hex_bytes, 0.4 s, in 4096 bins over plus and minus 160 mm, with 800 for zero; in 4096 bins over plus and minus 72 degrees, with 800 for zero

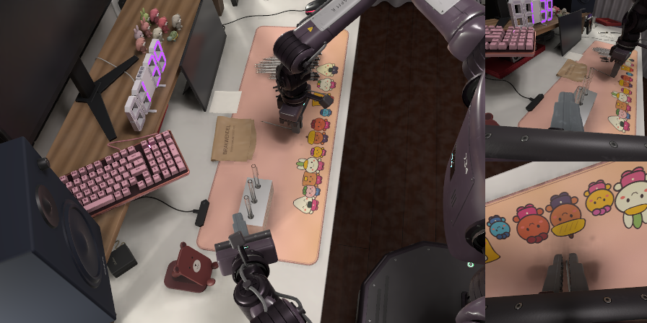R 9 1063 822, 1 100 0, -41 0 -91, 9. L -129 902 465, -21 34 92, 97 0 22, 0. Base. Camera 1837, -11 82 56, 99 13 0

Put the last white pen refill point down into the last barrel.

7F87F8870800800800EA6800800800800800800FFF800800800
